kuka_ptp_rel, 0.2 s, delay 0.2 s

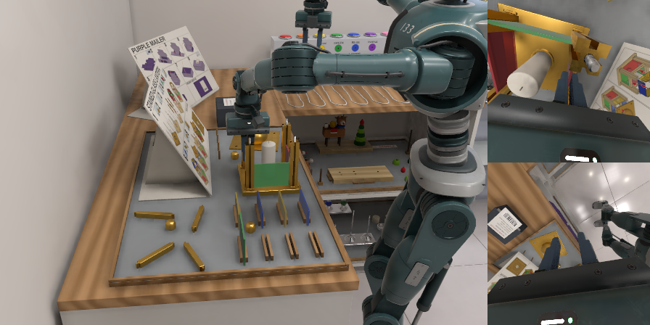R joints 122 71 -108 115 -75 97 -46, 382 -326 285, 0 0 -100, -100 1 0, 32. L joints 95 26 -114 89 -85 68 -9, 488 115 94, 0 0 -100, 94 34 0, 5. Torso joints 488. Base. Camera 206 1215 665, 23 -86 -46, -97 -25 -1

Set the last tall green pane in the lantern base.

L: PTP_REL {A1 0.09, A2 0.03, A3 0.06, A4 0.02, A5 0.07, A6 0.11, A7 -0.03}
L: GRIP(17.9)
